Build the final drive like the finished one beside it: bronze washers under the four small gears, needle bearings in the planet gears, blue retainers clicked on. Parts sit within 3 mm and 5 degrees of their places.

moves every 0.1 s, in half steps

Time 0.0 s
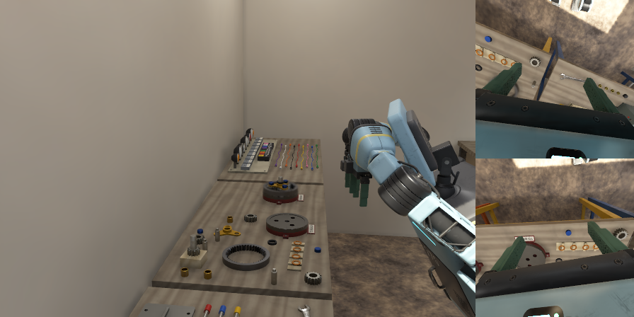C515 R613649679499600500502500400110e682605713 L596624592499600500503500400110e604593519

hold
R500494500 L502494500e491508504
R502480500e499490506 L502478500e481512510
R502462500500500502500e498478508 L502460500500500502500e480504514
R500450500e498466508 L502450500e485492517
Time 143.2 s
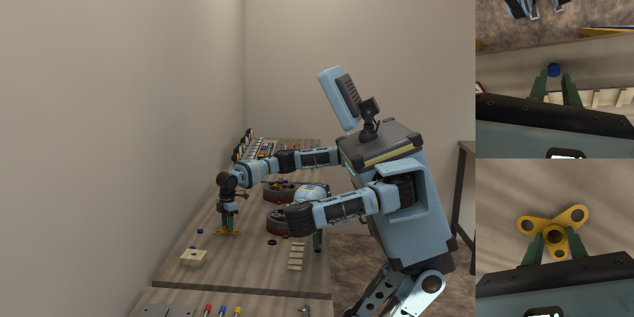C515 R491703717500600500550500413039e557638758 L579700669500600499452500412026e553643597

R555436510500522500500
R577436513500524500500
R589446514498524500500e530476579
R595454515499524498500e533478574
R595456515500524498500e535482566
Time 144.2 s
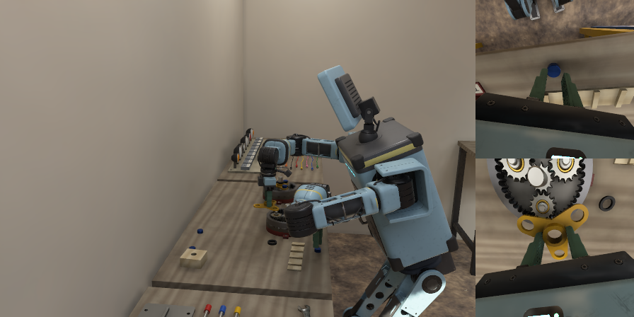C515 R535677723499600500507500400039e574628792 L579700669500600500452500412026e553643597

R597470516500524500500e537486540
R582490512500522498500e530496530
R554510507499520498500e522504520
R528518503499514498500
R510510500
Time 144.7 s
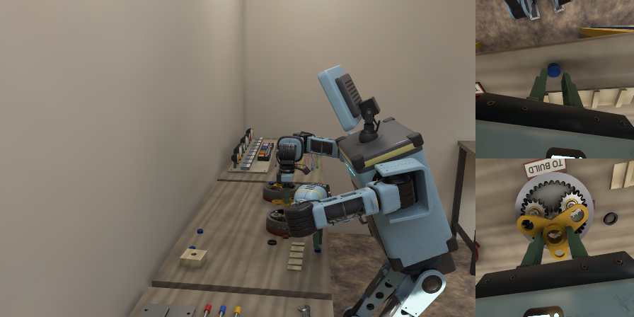C515 R556675727500600499486499401039e582628800 L579700669500600499452500412026e553643597

hold
hold
L500500500500500500512
L500502500
R502502500 L500506500
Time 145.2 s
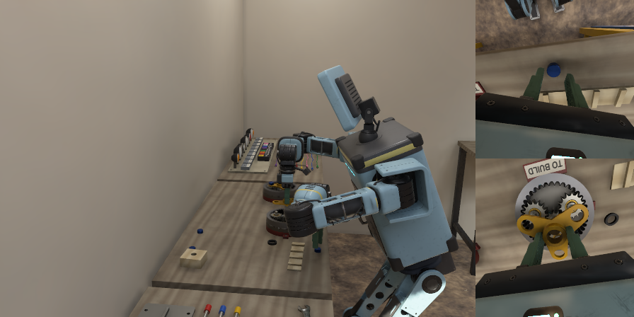C515 R556676726500600499486499401039e582628800 L579700669500600500452500412038e553643597

R502504499 L500508502
R502504499 L500508502
R500504500 L500506502
R500508500 L500506500
R500510500
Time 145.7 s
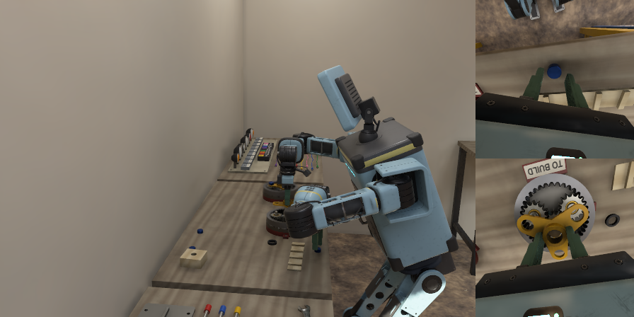C515 R556677726500600499486499401039e582629800 L579702669500600500452500412038e553644597

R500510500 L500504500
R500508500 L500504500
R500508500
R500510500 L500502500
R500510500 L500504500
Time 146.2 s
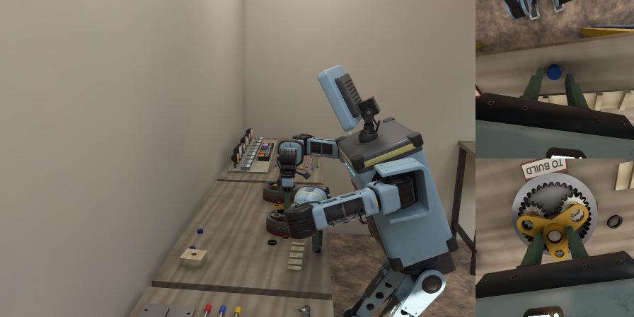C515 R556681726500600499486499401039e582630800 L579703669500600499452500412038e553645597

R500508500 L500504500
R500508500 L500504500
R500510500
R500510500 L500504500
R500508498
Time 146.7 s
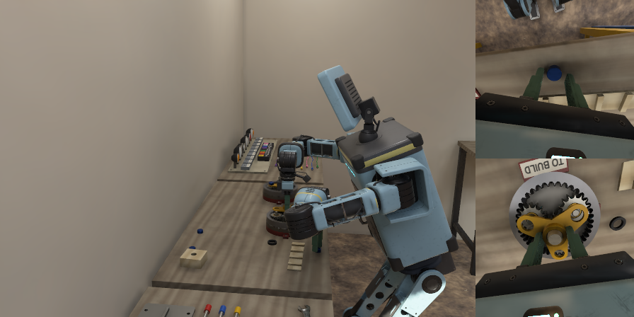C515 R556684726500600499486499401039e582632800 L579704669500600500452500412038e553645597

R502508499 L500504498
R502510500
R500510500 L502504500
R500510500
R500508500 L500504500
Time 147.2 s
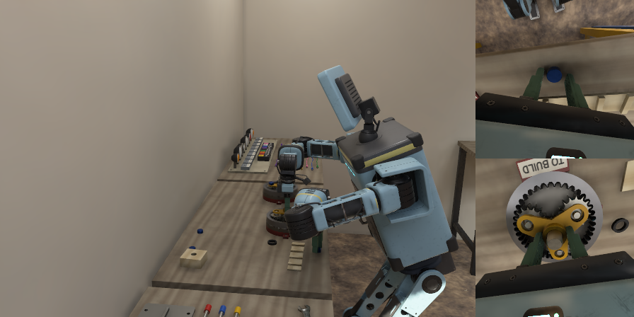C515 R556687726500600499486499401039e582633800 L579705669500600500452500412038e554646597

R500508500
R500508500 L500504500
R500510500 L500504500
R500510500
R500506500 L500502500
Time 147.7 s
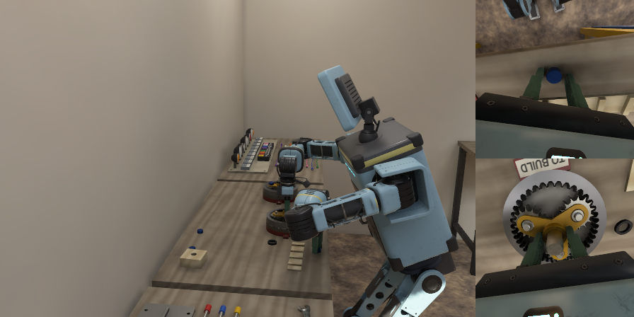C515 R556689726500600499486499401039e582635800 L579706669500600499452500412038e554646597

hold
hold
R502502500500500500510 L500500500500500500462
R502504500500500500507
hold
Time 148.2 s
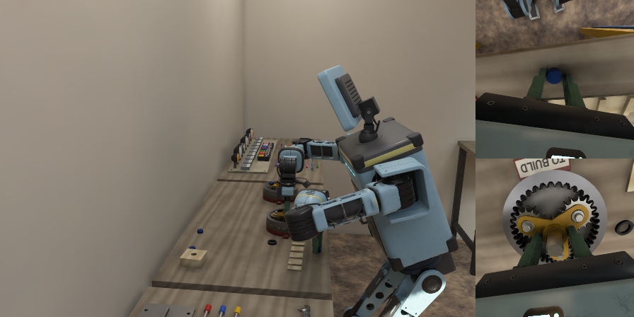C515 R556690726500600500486500401046e582635800 L579706669500600499452500412026e554646597

hold
hold
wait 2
R500490500500496500500 L498488501500498500500
R500474500500490500500 L495468505500492500500
R500452500500482500500 L486446513500486500500
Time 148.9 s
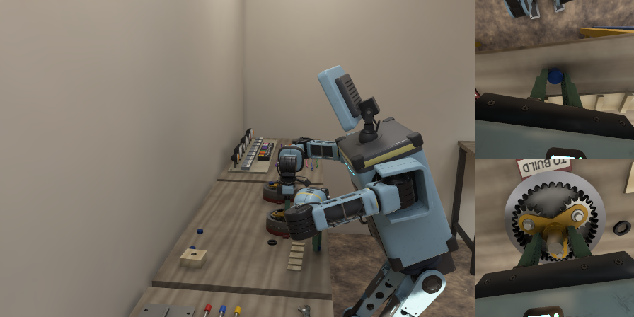C515 R556687726500600500490500401046e582634800 L579703669500600500454500411025e553645597

R500432502500478500500e498462501 L475428525500484500500
R499434506500478500500e500460502 L465420535500482500500
R498450508500480500500 L462420538500482500500
R498472508500486500500 L461422540500482500500
R499488504 L459422541500482500500
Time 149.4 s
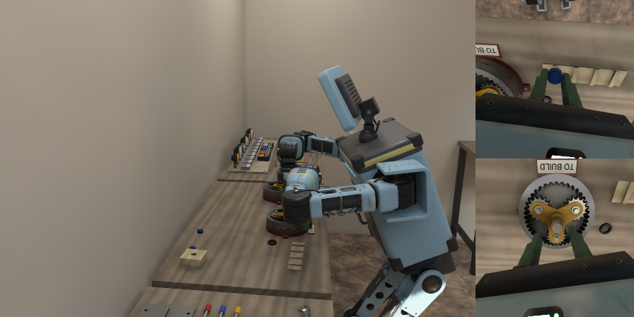C515 R556673728499600500508500400046e583626800 L570682678500600500469500405025e550633604

L462440536500484500500
L470462528500486500500
L481482518500490500500
hold
hold
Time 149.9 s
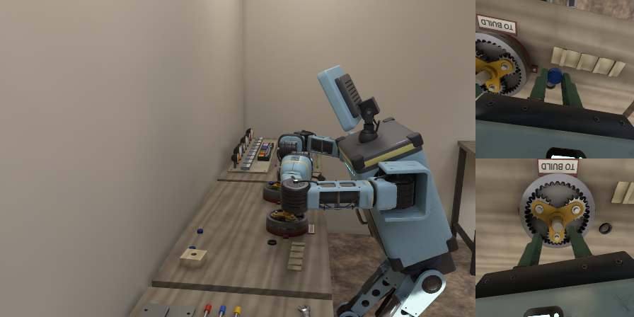C515 R556673728499600500508500400046e583626800 L564672685501600500480500402025e550628610

hold
hold
B501499498
B509495489
B522488473
